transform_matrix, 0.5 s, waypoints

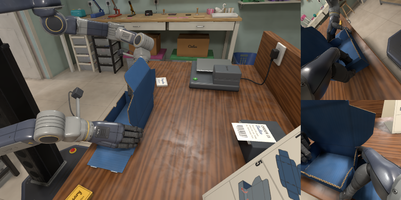R 483 -85 30, -1 71 -70, 100 1 0, 96, tips 12 -23 117, 21 120 114, 6 116 121, -11 111 119, -28 110 98. L 475 106 48, 0 0 -100, 4 100 0, 5, tips 16 -38 123, 23 -58 125, 7 -58 125, -10 -42 57, -22 -41 52. Base. Camera 707 -505 448, -22 81 -54, 97 23 -4
right matrix: -0.005 1.000 -0.005 0.483 0.703 0.007 0.711 -0.085 0.711 -0.001 -0.704 0.030; gripper: 0.096; thumb: 0.012 -0.023 0.117; index: 0.021 0.120 0.114; middle: 0.006 0.116 0.121; ring: -0.011 0.111 0.119; little: -0.028 0.110 0.098
left matrix: -0.999 0.038 -0.001 0.475 0.038 0.999 0.002 0.106 0.001 0.002 -1.000 0.048; gripper: 0.005; thumb: 0.016 -0.038 0.123; index: 0.023 -0.058 0.125; middle: 0.007 -0.058 0.125; ring: -0.010 -0.042 0.057; little: -0.022 -0.041 0.052
base: 0.000 0.000 0.000

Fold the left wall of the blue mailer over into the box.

right matrix: -0.008 1.000 -0.008 0.482 0.707 0.011 0.707 -0.084 0.707 0.000 -0.707 0.029; thumb: 0.010 -0.016 0.119; index: 0.023 0.112 0.118; middle: 0.005 0.099 0.124; ring: -0.012 0.107 0.120
left matrix: -0.999 0.039 -0.001 0.476 0.039 0.999 0.000 0.105 0.001 0.000 -1.000 0.035; gripper: 0.000; thumb: 0.019 -0.062 0.112; index: 0.021 -0.045 0.120; middle: 0.006 -0.047 0.119; ring: -0.010 -0.043 0.057; little: -0.022 -0.042 0.051
